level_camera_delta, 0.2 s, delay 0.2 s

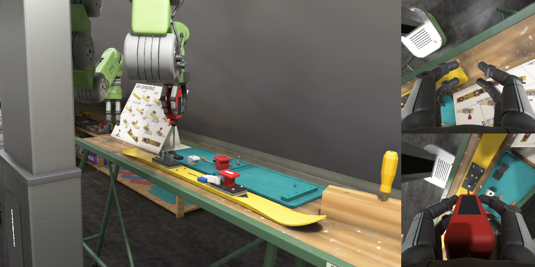R -86 173 1218, 0 100 -2, 36 2 93, 35, tips 19 -24 146, 18 27 146, -18 26 146, -18 -25 146. L -353 261 1446, 0 100 1, -20 -1 98, 35, tips 18 26 146, 18 -25 146, -18 -26 146, -18 25 146. Base. Camera 1249, 1 20 98, 100 -4 0

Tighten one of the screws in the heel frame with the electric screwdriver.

R439518544502497501485t500536482i500450470m500452471r500547473 L500500500500500500501t500500500i500500500m500500500r500500500 B500500500
